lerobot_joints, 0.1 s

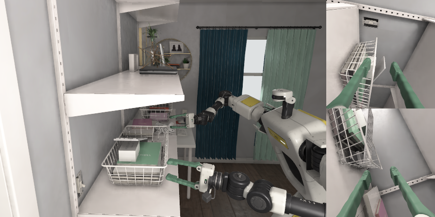R joints 141 53 -128 116 22 -28 -164, 735 -199 1307, 87 50 4, 6 -19 98, 49. L joints 107 76 -82 111 4 -17 -5, 742 407 1307, 95 -30 5, -5 0 100, 50. Torso joints 469. Camera 741 1165 1745, 4 -97 -25, -100 -4 0
{"right_j1.pos": 141.4, "right_j2.pos": 53.4, "right_j3.pos": -128.4, "right_j4.pos": 115.5, "right_j5.pos": 22.0, "right_j6.pos": -28.5, "right_j7.pos": -163.7, "right_grip.pos": 40, "left_j1.pos": 106.5, "left_j2.pos": 76.3, "left_j3.pos": -81.8, "left_j4.pos": 111.2, "left_j5.pos": 4.4, "left_j6.pos": -17.1, "left_j7.pos": -4.6, "left_grip.pos": 40, "t1.pos": 468.7}

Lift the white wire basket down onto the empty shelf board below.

{"right_j1.pos": 142.3, "right_j2.pos": 58.0, "right_j3.pos": -125.1, "right_j4.pos": 119.8, "right_j5.pos": 15.2, "right_j6.pos": -28.0, "right_j7.pos": -160.3, "right_grip.pos": 40, "left_j1.pos": 108.1, "left_j2.pos": 81.1, "left_j3.pos": -81.0, "left_j4.pos": 115.1, "left_j5.pos": -0.3, "left_j6.pos": -16.0, "left_j7.pos": -1.1, "left_grip.pos": 40, "t1.pos": 469.1}
